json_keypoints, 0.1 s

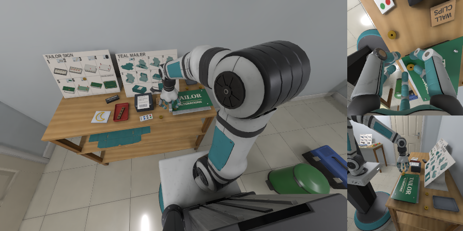R 479 101 896, 0 -1 -100, 22 -98 1, 45, tips 0 -30 147, 29 -10 147, 18 24 146, -18 25 146, -30 -10 146. Base. Head -11 55. Camera 12 173 1468, 56 -11 -82, -20 -98 0
{"arm": {"points": [478.4, 102.4, 1016.1, 471.6, 133.0, 895.7, 486.0, 69.7, 896.4], "thumb": [0.0, -30.5, 146.9], "index": [29.0, -9.6, 146.7], "middle": [18.0, 24.4, 146.1], "ring": [-18.1, 24.8, 146.3], "little": [-29.8, -10.0, 146.4]}, "base": [0.0, 0.0, 0.000], "head": [-0.200, 0.964]}

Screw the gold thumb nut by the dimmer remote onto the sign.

{"arm": {"points": [477.1, 114.2, 1016.2, 455.9, 139.5, 896.2, 497.8, 89.2, 896.1], "index": [29.0, -10.0, 146.0], "middle": [18.8, 24.9, 146.1], "ring": [-18.4, 25.6, 146.8], "little": [-29.1, -10.0, 146.1]}}
